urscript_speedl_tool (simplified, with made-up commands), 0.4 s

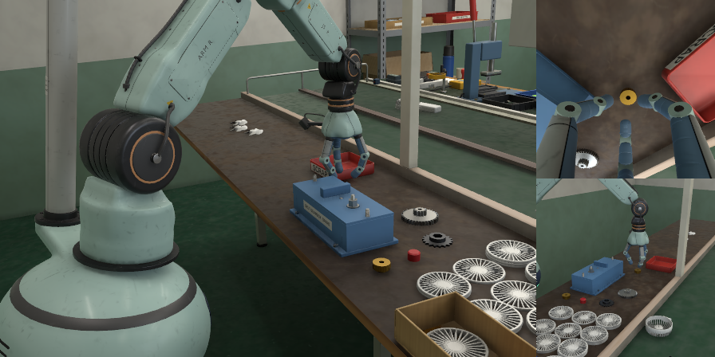R 150 411 1192, 0 100 0, 80 0 61, 40, tips 0 -28 147, 24 14 146, -24 14 146. Camera 466, -2 33 94, 100 7 0

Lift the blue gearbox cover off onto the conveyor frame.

speedl(in_tool([-0.083, -0.090, -0.101, 0.00, -0.01, 1.18]), a=5)
rq_move(179)
set_thumb([0.000, 0.000, 0.000])
set_index([0.000, 0.000, 0.000])
set_middle([0.000, 0.000, 0.000])
